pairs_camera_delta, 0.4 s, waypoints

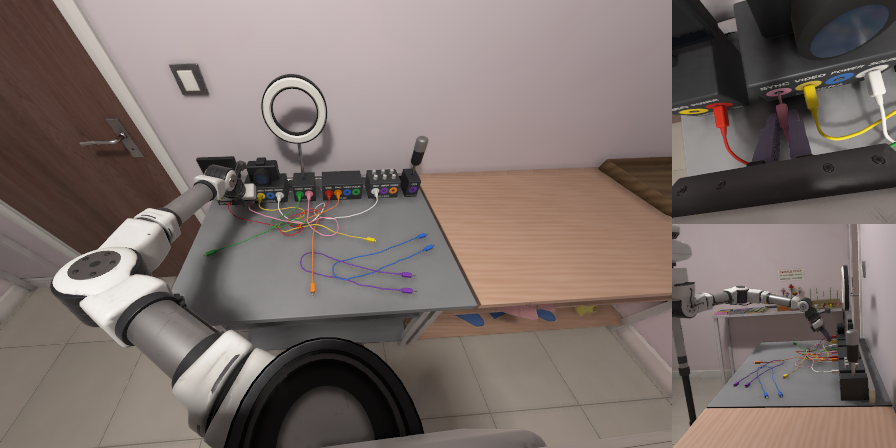R -325 -85 838, -3 18 98, 100 -5 4, 12. Base. Camera 1412, 0 -67 -74

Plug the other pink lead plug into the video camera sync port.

position x=-1 y=-15 z=+15 rotation rx=+0.0 ry=+0.0 rz=+0.1 grip=-12 | base forward=+0 left=+0 turn_left=+0.0
